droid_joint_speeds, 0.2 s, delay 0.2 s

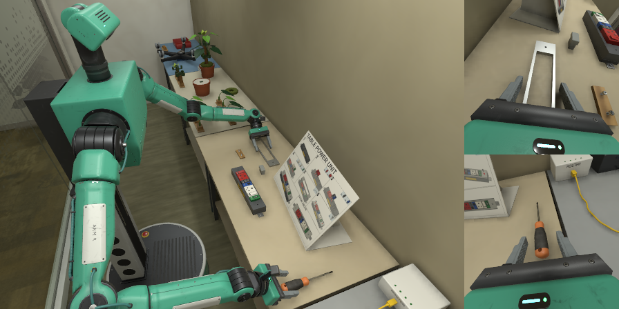R joints -8 58 -12 93 -126 17 1, 580 -516 58, 82 13 -56, 17 -99 1, 60. L joints 39 23 -21 40 89 -80 81, 700 272 18, 12 -82 -56, -99 -15 2, 76. Torso joints 734. Base. Camera 362 -911 942, 10 78 -62, 99 -16 -4

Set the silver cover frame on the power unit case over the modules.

[0.00, 0.00, 0.00, 0.00, 0.00, 0.00, 0.00, 0.45, 0.01, -0.01, 0.00, -0.02, 0.00, 0.00, -0.01, 0.67, 0.000, 0.000, 0.000, 0.00]
